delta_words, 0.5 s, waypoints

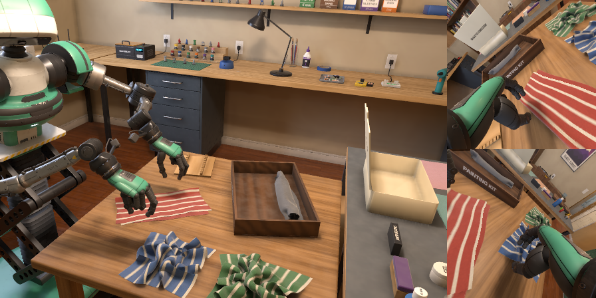R -217 585 827, 7 100 -2, 99 -7 -15, 39, tips 15 20 124, 24 74 125, 6 74 125, -10 40 66, -21 39 60. L -155 597 1063, 7 100 -3, -98 7 17, 39, tips 15 -20 124, 24 -74 125, 6 -74 125, -10 -41 65, -21 -39 59. Base. Camera 1425, 2 42 91, 100 -4 0

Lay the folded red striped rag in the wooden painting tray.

R right 75 down 8 near 31 ccw 20 tipleft 3 close 1t500500500i500500500m500500500r500500500l500500500 L left 28 down 14 near 17 ccw 19 tipleft 3 close 1t500500500i500500500m500500500r500500500l500500500 B500500500
